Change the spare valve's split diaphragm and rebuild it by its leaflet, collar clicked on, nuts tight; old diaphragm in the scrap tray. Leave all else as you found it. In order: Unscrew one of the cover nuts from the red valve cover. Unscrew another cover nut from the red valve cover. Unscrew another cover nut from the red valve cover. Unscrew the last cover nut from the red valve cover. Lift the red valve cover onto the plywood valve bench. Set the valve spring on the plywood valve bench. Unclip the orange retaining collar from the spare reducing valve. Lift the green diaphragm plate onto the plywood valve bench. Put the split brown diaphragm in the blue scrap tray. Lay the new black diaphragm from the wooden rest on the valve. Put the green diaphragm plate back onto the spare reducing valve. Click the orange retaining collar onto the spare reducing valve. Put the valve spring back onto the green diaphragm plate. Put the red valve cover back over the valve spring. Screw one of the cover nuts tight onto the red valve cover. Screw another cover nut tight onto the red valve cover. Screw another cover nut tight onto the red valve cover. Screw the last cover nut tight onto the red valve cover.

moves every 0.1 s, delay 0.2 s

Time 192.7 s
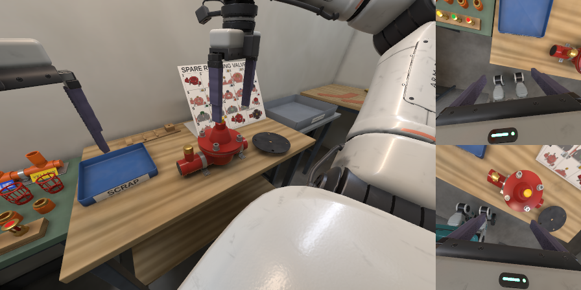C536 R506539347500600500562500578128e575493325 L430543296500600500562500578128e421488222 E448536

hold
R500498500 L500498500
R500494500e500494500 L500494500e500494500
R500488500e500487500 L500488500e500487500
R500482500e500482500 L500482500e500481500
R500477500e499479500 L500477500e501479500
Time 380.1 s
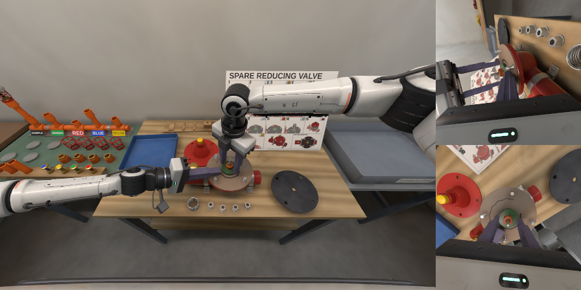C548 R507612327500600500570500429052e576529303 L498614324587536535467593488000e376561272 E500548

hold
R500501501500500500460
R500501501500500500460
R501501501500500500460
R501500501500500500462
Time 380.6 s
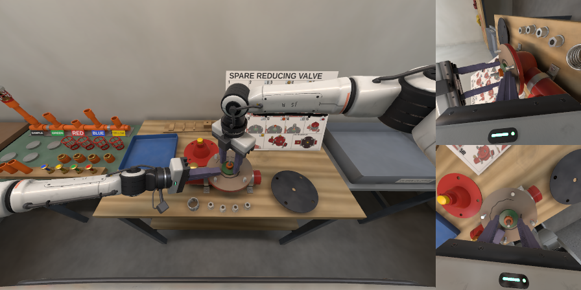C548 R507612328500600500570500429052e576529303 L498614324587536535467593488000e376561272 E500548

hold
R500499501
R500497501
R500495501
R500493501
R500491501
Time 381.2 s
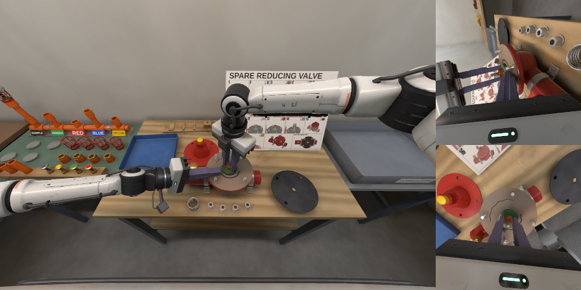C548 R507612328500600500570500429024e576529303 L498614324587536534467593487000e376561272 E500548

R500489501
R501495500
R501499501
hold
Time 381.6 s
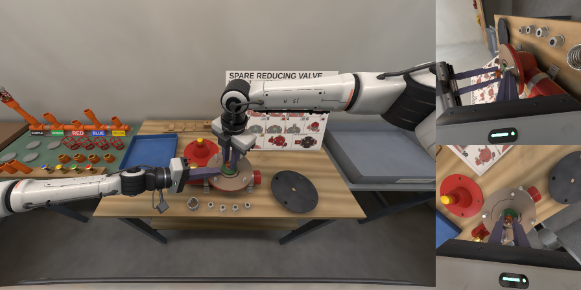C548 R507609328500600500570500429024e576528303 L498614324587536535467593488000e376561272 E500548

hold
R500501500
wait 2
R500501500
hold
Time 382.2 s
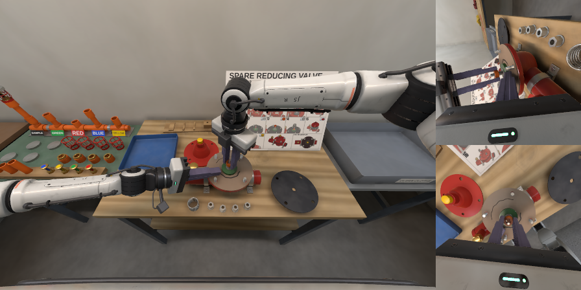C548 R507608328500600500570500429024e576528303 L498614324587536535467593488000e376561272 E500548

hold
R500501501500500500540
R500501501500500500540
R500501501500500500540
R501501501500500500540
R501501501500500500519
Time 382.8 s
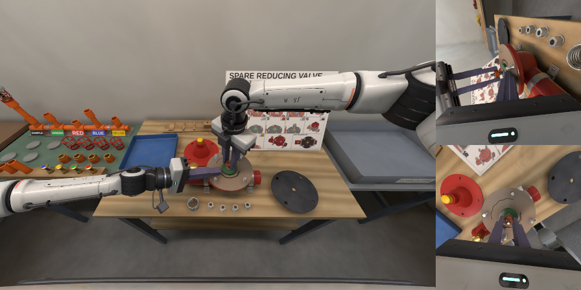C548 R507609328500600500570500429030e576528303 L498614324587536535467593488000e376561272 E500548

hold
R500500501
R500502501 L499508501
R500505501 L499505501
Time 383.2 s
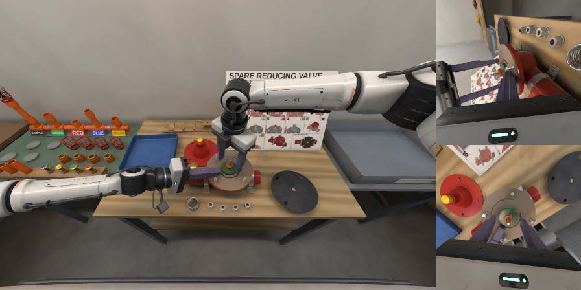C548 R507609328500600500570500429070e576528303 L498614324587536535467593488000e376561272 E500548

R500510500e497502501 L498501501
R500514500e497502501 L498495500
R500514500e498505501 L497491500
R500511500 L498490500
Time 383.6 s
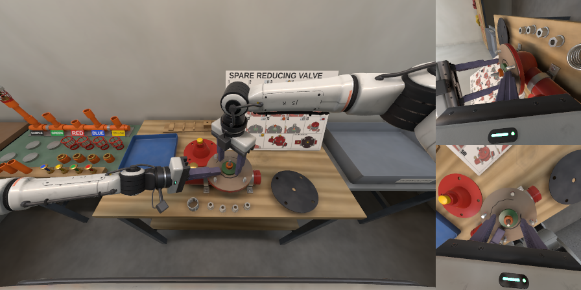C548 R507611327500600500570500429070e576528303 L497613324586537534466593487000e376559272 E500548

R500507500 L499494500
hold
hold
R500500500 L500500500
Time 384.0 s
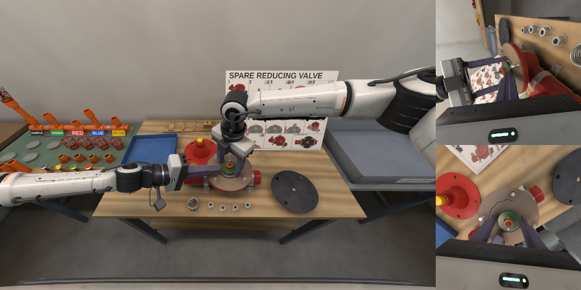C548 R507615328500600500570500429070e575530303 L497610324586538535465593486000e375555273 E500548

hold
hold
R500499500
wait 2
R500500500500500500460 L500500500500500500515
R500500500500500500460
R500500500500500500460
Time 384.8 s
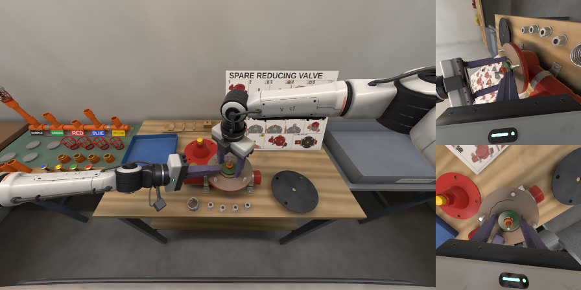C548 R507615327500600500570500429070e576530303 L497610324586538534465593486000e375555273 E500548

R500500500500500500460
R500501500500500500490
R500501500500500500490
R500500500500500500490
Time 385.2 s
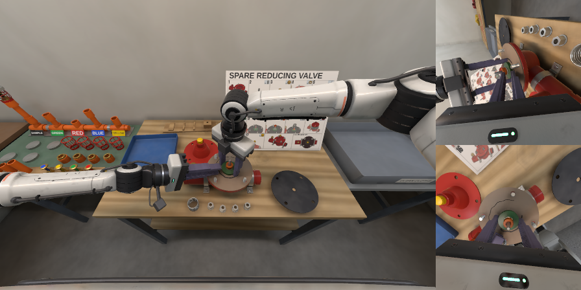C548 R507615327500600500570500429057e576530303 L497610324586538534465593486015e375555273 E500548

R500498500 L499500500500500499500
R500495500 L496499499501500497500
R500488500 L491498496502500494500
R500480500 L486498494504500491500
R500474500 L481499492505500488500
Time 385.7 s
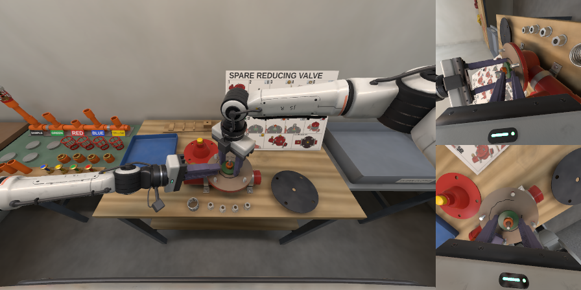C548 R507614327500600500570500429057e576530303 L496609323587536535467593487015e374557271 E500548

R500472500 L478500491505500486500
R504474498 L477502491506500486500
R508477494 L479504492506500487500
R515483489 L484504494504500489500
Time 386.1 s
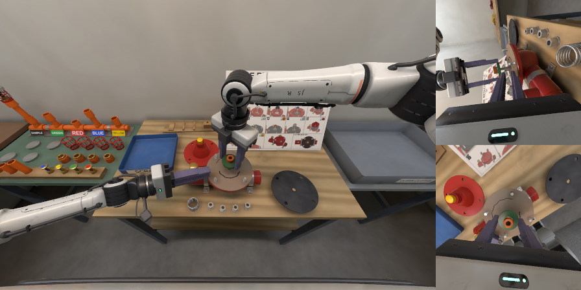C548 R507603327500600500570500429057e577525302 L487609320592516536485599494015e371568255 E500548

R523491483 L490502496503500492500
R530497478 L494501498502499496500
R535501474
R536503473
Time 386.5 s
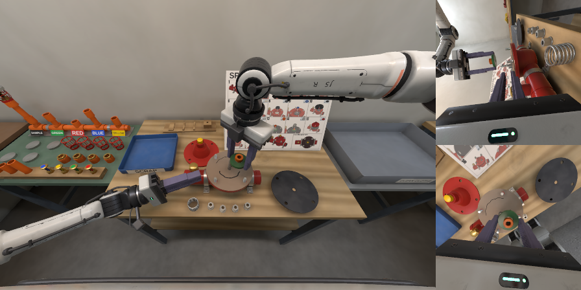C548 R515597322500600501570501429057e584521299 L481610317593501537499600500015e371574246 E500548

R536504474e535499478
R534507475
R531512476
R526519480
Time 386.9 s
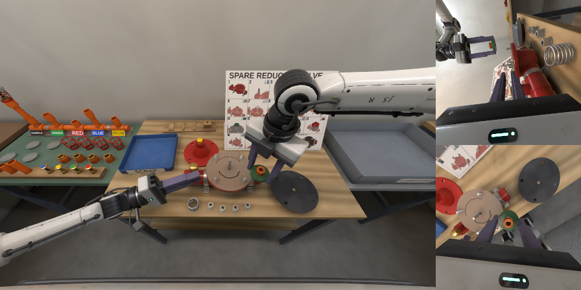C548 R528598312500600501570501429057e600521290 L480610317593500537500600500015e371575245 E500548

R519527486
R511535492
R505541496
R502543498e496519505
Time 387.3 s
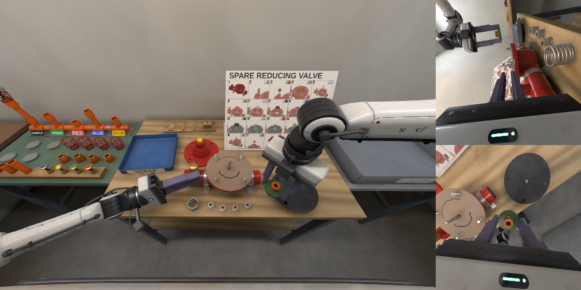C548 R540608303500600500570500429057e611526283 L481610317593500537499600500015e371575245 E500548

R501542500e495517506
R500540500e494518505
R500536500e493519505
R500530500e494516504
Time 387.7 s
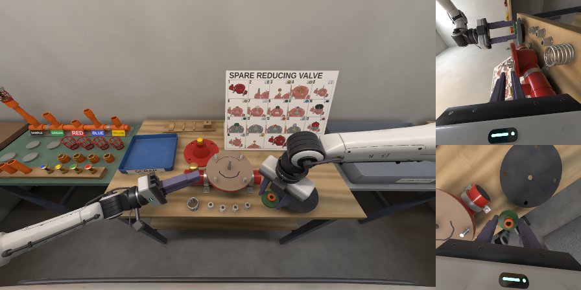C548 R541627302500600500570500429057e610534284 L481610317593501537499600500015e371575245 E500548

R500521500e495510503
R500512499
R500506500
hold
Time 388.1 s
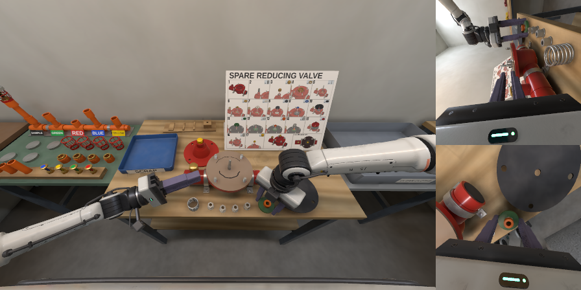C548 R541639302500600500570500429057e608541286 L481610317593501537499600500015e371575245 E500548

hold
hold
R500501500500500500510
hold
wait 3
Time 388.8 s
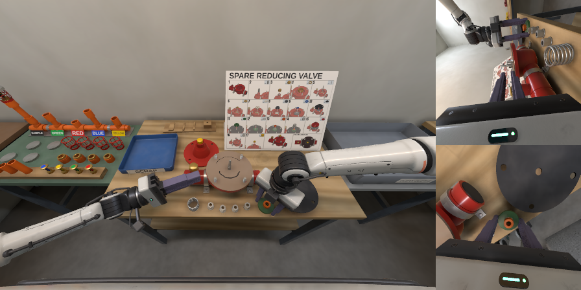C548 R541640302500600500570500429057e608542286 L481611317593500537499600500015e371575245 E500548

hold
R500496500
R500489500
R500477500
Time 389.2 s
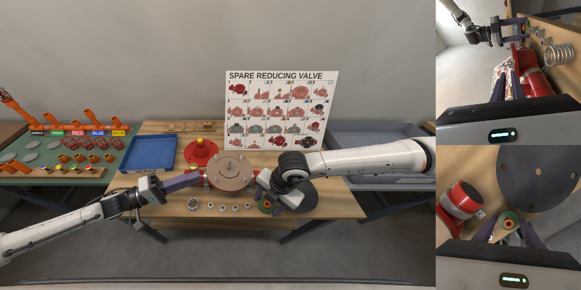C548 R541641302500600500570500429067e608542286 L481611317593500537499600500015e371575245 E500548

R500464500
R500454500
R500448500
R498448502e504473495
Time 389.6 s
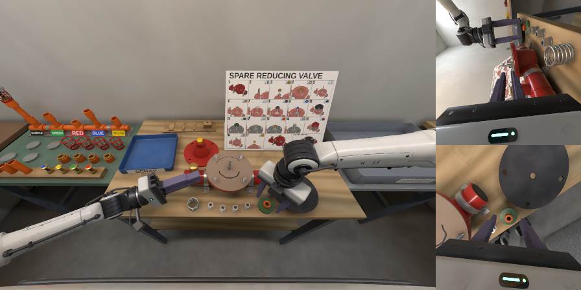C548 R541628302500600500570500429067e609537285 L481611317593500537499600500015e371575245 E500548

R494450504e498473499
R488457509
R479468515
R470479522 L500500500
